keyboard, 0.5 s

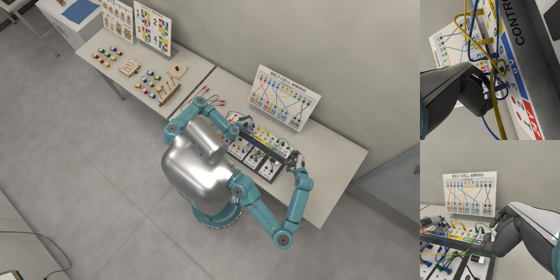R 264 1326 444, -51 70 50, 70 0 72, 9, tips 17 30 106, 18 64 108, 7 44 75. L 44 1470 793, -12 53 84, -99 1 -15, 0, tips 17 -38 106, 20 -54 109, 6 -44 67. Base. Camera 2387, -12 91 39, 99 13 0

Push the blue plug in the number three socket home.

R> x1 L> a1 f7 w1 middle 0 0 -2
